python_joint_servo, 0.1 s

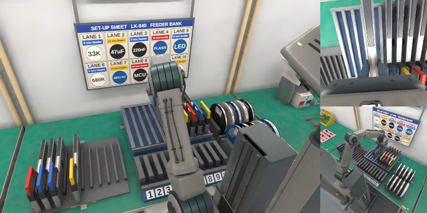R joints 86 32 -21 83 13 64 -16, -40 -566 189, 0 -5 -100, -100 6 0, 22. Torso joints 493. Base. Camera 283 298 827, -30 -76 -58, -94 35 3
arm.servo_j([1.507, 0.561, -0.361, 1.454, 0.222, 1.115, -0.279])
arm.gripper.move(0.022)
torso.move(0.493)
base.move(0.000, 0.000, 0.000)

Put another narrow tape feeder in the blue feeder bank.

arm.servo_j([1.551, 0.585, -0.364, 1.413, 0.236, 1.122, -0.318])
arm.gripper.move(0.000)
